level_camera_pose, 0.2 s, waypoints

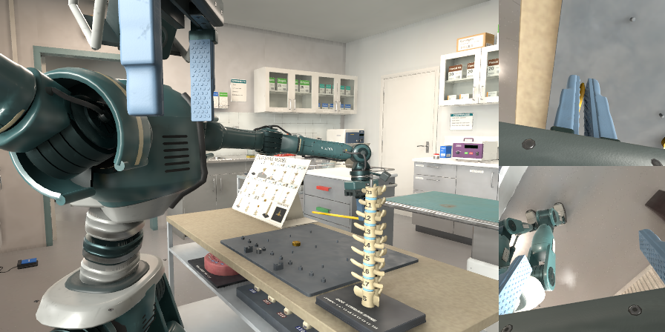R -54 -22 275, 0 100 0, -16 0 -99, 110. L 371 281 1111, 6 99 -10, -88 1 -48, 7. Base. Camera 1233, 0 10 100, 100 1 0
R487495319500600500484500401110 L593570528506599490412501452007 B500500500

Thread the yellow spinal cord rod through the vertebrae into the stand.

R487494319 L591559521510597480410500456005
